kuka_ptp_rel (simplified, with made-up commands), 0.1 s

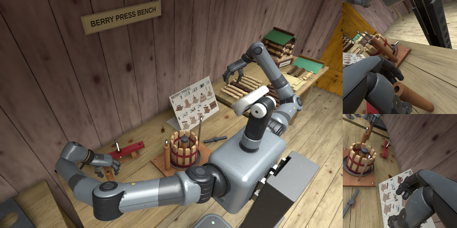R joints 2 81 40 106 114 -102 -27, 425 -439 403, 0 0 -100, 62 78 0, 47, tips 17 15 124, 26 79 125, 6 78 124, -13 40 66. L joints 79 88 -101 72 -36 89 56, 492 397 200, 0 0 -100, 37 93 0, 49, tips 17 -14 124, 27 -80 125, 6 -80 125, -13 -40 67. Torso joints 723. Base. Camera -131 520 1057, 58 -49 -66, -66 -76 -1

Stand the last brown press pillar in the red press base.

R: GRIP(47.0)
L: PTP_REL {A1 -0.02, A2 -0.12, A3 -0.01, A4 -0.17, A5 0.02, A6 0.03, A7 -0.04}
L: GRIP(48.0)
L: SET_middle({middle_x 0.0, middle_y 1.0, middle_z 0.0})
